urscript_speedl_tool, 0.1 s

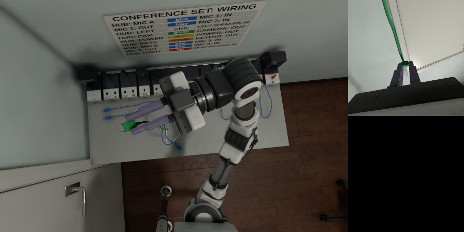R -75 455 46, -92 -3 -39, 39 1 -92, 16. Base. Camera 1319, 0 99 13, 100 0 0

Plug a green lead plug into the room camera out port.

speedl(in_tool([0.000, 0.000, 0.000, 0.00, 0.00, 0.00]), a=5)
rq_move(255)
set_base([0.000, 0.000, 0.00])
